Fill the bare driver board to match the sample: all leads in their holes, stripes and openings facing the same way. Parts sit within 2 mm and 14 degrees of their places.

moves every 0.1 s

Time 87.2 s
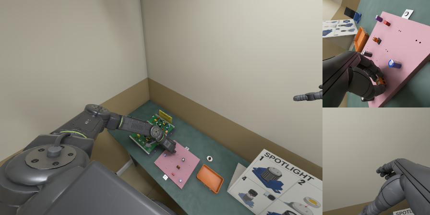C546 R588543305472568568593501537080t513490603i518589604m503590605r489590602l476588586e619520203 L514681332522594525424500565012t512474604i520450606m505449605r492466553l483467548e434591323

L499494499r500500498l500500498
L499486499500499500500i499505498r500500498l500500498
L499476499t501494499i499504499m500503499r500500498l500500498
L497473499500496500500r499499498l500499499
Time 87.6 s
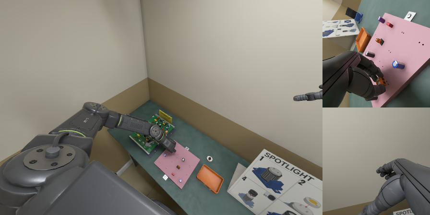C546 R587543305472568568593501537080t513490603i518589604m503590605r489590602l476588586e619520203 L514677332521594525424500565012t512474605i520450606m506449605r492466551l482467546e433588324

L494476499501491500500e492474510
L489485499500485500500e492475509
L486491498500480500500t502492498m499503499e488484503
L485496495499478499500t502491497i499504498
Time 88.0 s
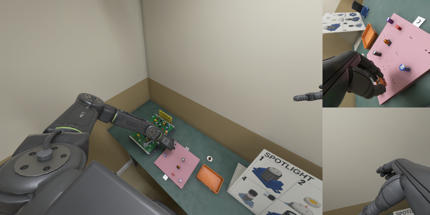C546 R588543305472568568593501537080t513490603i518589604m503590605r489590602l476588586e619520203 L511671333517594529415499553012t512475605i520450606m506449605r491465550l482466545e429580327

L483498494498473499500i499505498m499504498r500499499l500500499
L478499495499466499500t501492498m500503499
L472499498500459499500
L467499501501455499500t501491498m500503499
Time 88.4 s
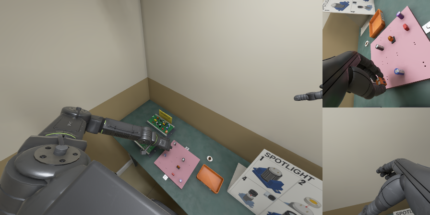C546 R587542305472568568593501537080t513490603i518589604m503590605r489590602l476588586e619520203 L504671330507595531402501521012t513474605i520450606m505449605r491465549l482466544e417589314

L467499501502453499500m500504498
L467500502502453499500
L468500501502453499500
L468500500502454499500
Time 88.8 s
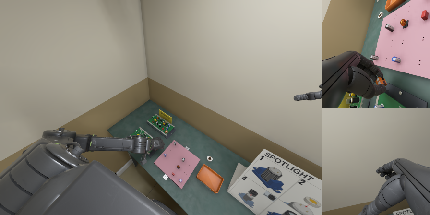C546 R588542305472568568593501537080t513490603i518589604m503590605r489590602l476588586e619520203 L494670331492595531405502469012t513474605i520450606m505449605r491465549l482466544e408598298

L470500499502457499500
L474500498501462500500
L479503498501470500500
L485507498501477500500
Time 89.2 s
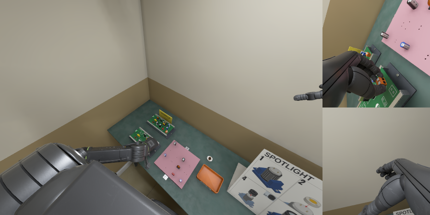C546 R588542305472568568593501537080t513490603i518589604m503590605r489590602l476588586e619520204 L484670331480595525428503431012t513474605i520450606m505449605r491465549l482466544e407604287

L490511498501485501500
L495511498
L497508499t500493498m500503499
L499504499i500504499m500502500
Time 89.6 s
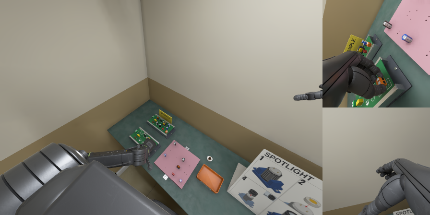C546 R588542305472568568593501537080t513490603i518589604m503590605r489590602l476588586e619520204 L482673331477594523438504422012t512474605i520450606m505449605r491465549l482466544e408607283

L499502499500500500500r500500501
Lm500503499l501500501
hold
hold
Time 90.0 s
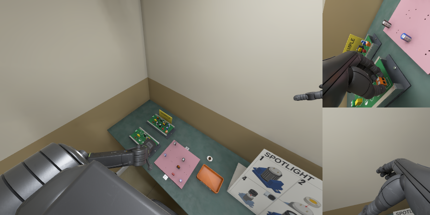C546 R588542305472568568593501537080t513490603i518589604m503590605r489590602l476588586e619520204 L481674331476594523438504422012t512474605i521450606m506449606r491465550l482466545e408607283

L500500500502499500500
L500501500503498499500
L499501500504498499500
L499502499504498499500
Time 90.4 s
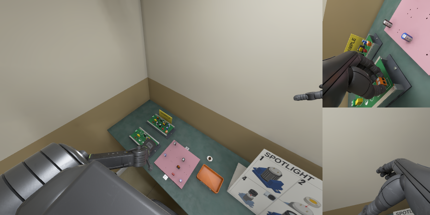C546 R588542305472568568593501537080t513490603i518589604m503590605r489590602l476588586e619520204 L482675331477594525439506421012t512474605i521450606m506449606r491465550l482466545e409608282

L499502499503498499500
L499503499t502494499
L500503499
L500503499501500500500
